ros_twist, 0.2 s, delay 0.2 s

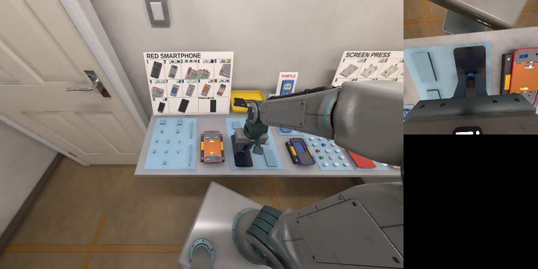R 325 142 38, 0 0 -100, -44 90 0, 19. Base. Head 26 55. Camera -12 182 552, 52 25 -82, 44 -90 0

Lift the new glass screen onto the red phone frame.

twist: {linear: {x: -0.016, y: 0.002, z: -0.044}, angular: {x: 0.00, y: 0.00, z: 0.00}}
gripper: {position: 0.000}
cmd_vel: {linear: {x: 0.000, y: 0.000}, angular: {z: 0.00}}
head: {pan: 0.00, tilt: 0.00}
